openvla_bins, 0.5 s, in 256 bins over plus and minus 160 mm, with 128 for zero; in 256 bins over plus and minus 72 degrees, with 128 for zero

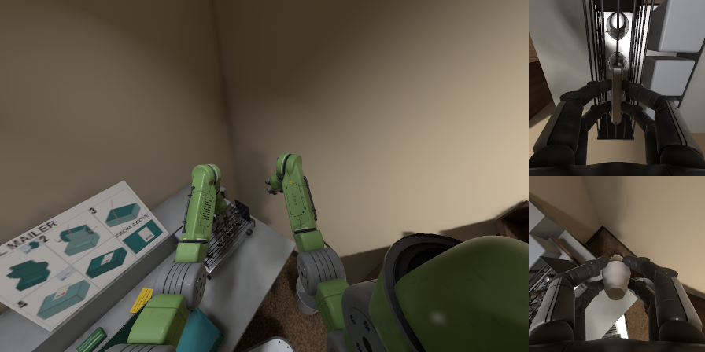R 59 54 811, -9 35 93, 99 -9 13, 17, tips 19 -17 145, 18 16 145, -18 16 145, -18 -18 145. L -191 187 756, 1 74 67, -81 -39 43, 7, tips 19 11 145, 18 -12 145, -18 -12 146, -18 11 145. Base. Camera 872, 0 -74 -67

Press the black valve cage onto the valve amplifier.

128 128 128 128 128 128 5 128 128 128 128 128 128 128 128 128 128 128 128 128 126 126 128 128 128 0 128 138 136 128 115 140 128 115 140 128 141 140 128 128 128
